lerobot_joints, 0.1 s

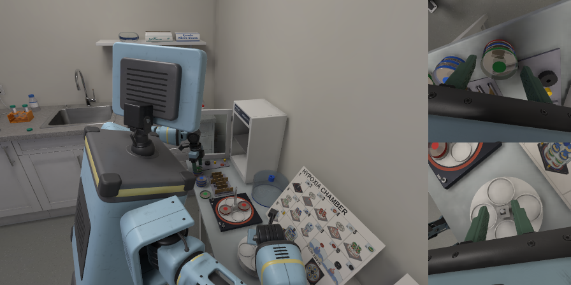R joints 106 79 -103 136 -107 45 12, 394 -238 115, 36 45 -81, 76 -65 -2, 37. L joints 73 66 -62 105 77 -83 -14, 460 374 53, 6 -8 -100, 76 65 0, 74. Torso joints 467. Base. Camera -72 -628 850, 47 74 -49, 85 -53 2
{"right_j1.pos": 106.1, "right_j2.pos": 78.7, "right_j3.pos": -102.9, "right_j4.pos": 135.8, "right_j5.pos": -107.3, "right_j6.pos": 44.6, "right_j7.pos": 11.8, "right_grip.pos": 34, "left_j1.pos": 73.4, "left_j2.pos": 65.7, "left_j3.pos": -62.1, "left_j4.pos": 104.6, "left_j5.pos": 77.0, "left_j6.pos": -83.5, "left_j7.pos": -14.1, "left_grip.pos": 67, "t1.pos": 466.7, "forward.pos": 0.0, "left.pos": 0.0, "turn_left.pos": 0.0}

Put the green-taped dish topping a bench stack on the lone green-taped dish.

{"right_j1.pos": 106.1, "right_j2.pos": 78.8, "right_j3.pos": -102.9, "right_j4.pos": 135.8, "right_j5.pos": -107.3, "right_j6.pos": 44.6, "right_j7.pos": 11.8, "right_grip.pos": 34, "left_j1.pos": 72.7, "left_j2.pos": 65.5, "left_j3.pos": -62.3, "left_j4.pos": 104.5, "left_j5.pos": 76.4, "left_j6.pos": -82.7, "left_j7.pos": -14.0, "left_grip.pos": 67, "t1.pos": 466.7, "forward.pos": 0.0, "left.pos": 0.0, "turn_left.pos": 0.0}
